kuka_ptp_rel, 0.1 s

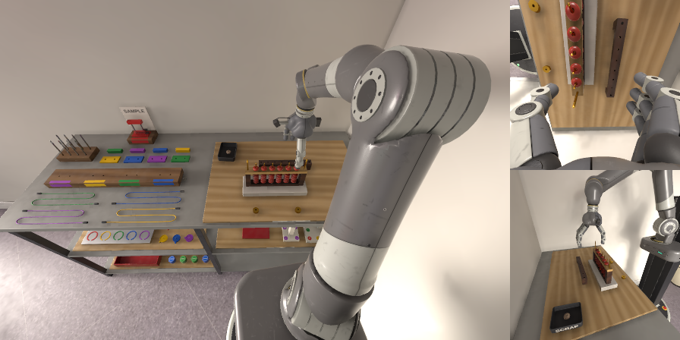R joints 30 18 22 102 -26 68 -17, 577 -109 219, 5 -1 -100, 99 -14 5, 131, tips 0 -79 176, 30 76 178, 0 76 179, -30 76 178. Torso joints 758. Base. Camera 16 145 774, 65 -10 -76, -15 -99 0

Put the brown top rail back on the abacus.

PTP_REL {A1 -0.50, A2 2.36, A3 0.85, A4 -4.50, A5 -2.18, A6 2.99, A7 0.08}
GRIP(116.5)
SET_thumb({thumb_x 0.0, thumb_y 1.4, thumb_z 0.0})
SET_index({index_x 0.0, index_y -2.7, index_z 0.0})
SET_middle({middle_x 0.0, middle_y -3.0, middle_z 0.0})
SET_ring({ring_x 0.0, ring_y -2.7, ring_z 0.0})
